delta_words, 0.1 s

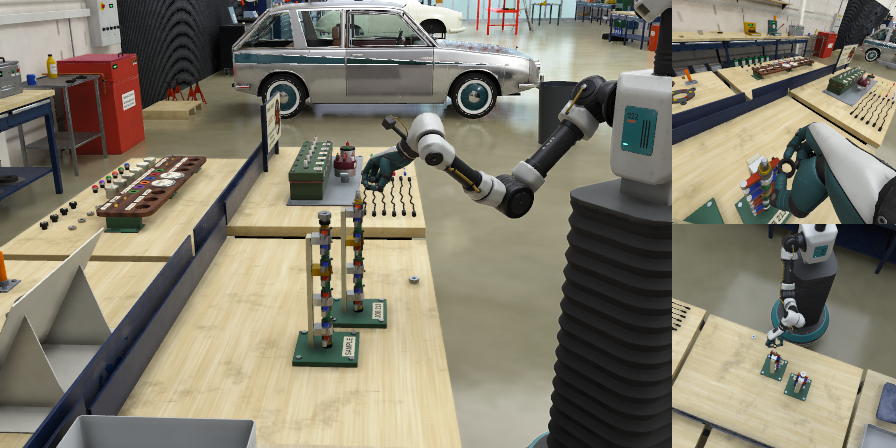R 77 496 1715, -45 87 -21, -43 0 90, 12, tips 17 26 106, 18 63 108, 6 44 68, -10 41 61, -21 40 55. Base. Camera 1587, 0 32 95, 100 1 0

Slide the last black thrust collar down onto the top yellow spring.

R left 4 up 8 near 12 tipleft 1 close 2t500500499i500498499m500500501r500500500l500500500 B500500500
